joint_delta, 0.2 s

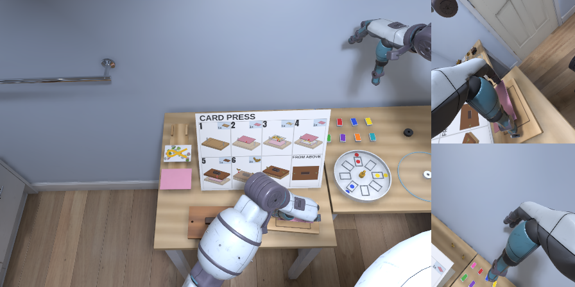R joints 52 47 -17 113 48 -89 28, 702 -329 1216, 13 7 -99, 99 5 14, 119, tips 21 -14 152, 30 130 154, 6 130 155. L joints 25 19 -41 120 52 -87 -55, 406 -82 874, 16 -6 -98, 32 95 -1, 74, tips 21 8 153, 21 -118 155, 9 -55 79. Torso joints 554. Base. Camera 86 199 1991, 50 -7 -87, -21 -98 -4

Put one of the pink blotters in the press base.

R500500500500500500500500t500500500i500500500m500500500 L491504498480499519487485t500490502i500510501m500500500 B500500500
